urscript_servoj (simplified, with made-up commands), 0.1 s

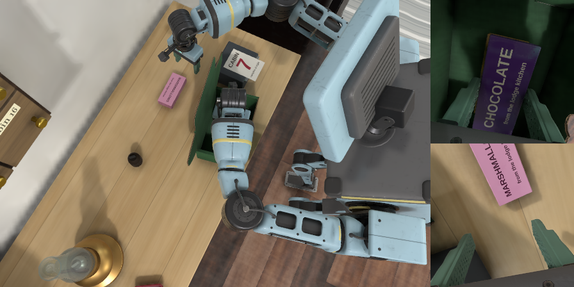R joints 130 31 -99 64 -81 89 -30, 646 -258 101, 1 1 -100, 89 -46 1, 71. L joints 125 3 -93 87 95 -88 -14, 466 -63 65, 0 0 -100, -99 13 0, 52. Torso joints 367. Base. Camera 460 319 1104, 4 -29 -96, -99 -15 0
right: servoj([2.2630, 0.5419, -1.7277, 1.1163, -1.4093, 1.5609, -0.5321])
right: rq_move(91)
left: servoj([2.1772, 0.0481, -1.6229, 1.5166, 1.6591, -1.5310, -0.2366])
left: rq_move(134)
set_torso([0.367])
set_base([0.000, 0.000, 0.0000])

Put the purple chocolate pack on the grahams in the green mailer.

left: servoj([2.1478, 0.0464, -1.6396, 1.5111, 1.6298, -1.5096, -0.2403])
left: rq_move(142)
set_base([0.000, 0.000, -0.0001])
